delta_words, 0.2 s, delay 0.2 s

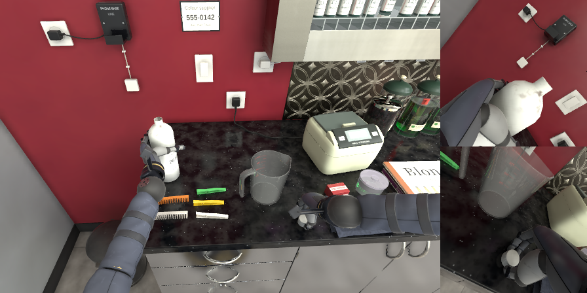R 257 647 414, 0 100 -1, -3 1 100, 23, tips 14 27 125, 24 66 125, 6 65 125, -10 43 56, -22 42 51. L -179 501 632, 48 6 87, 88 -2 -48, 96, tips -1 15 120, 22 -114 120, 4 -117 123, -13 -115 118, -29 -106 101. Camera 1578, 0 65 76, 100 0 0

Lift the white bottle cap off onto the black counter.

R right 0 close 13t500499500i500501500m500501500r500500500l500500500 L left 5 up 1 near 10t500500500i500499500m500500500r500501500l499497498
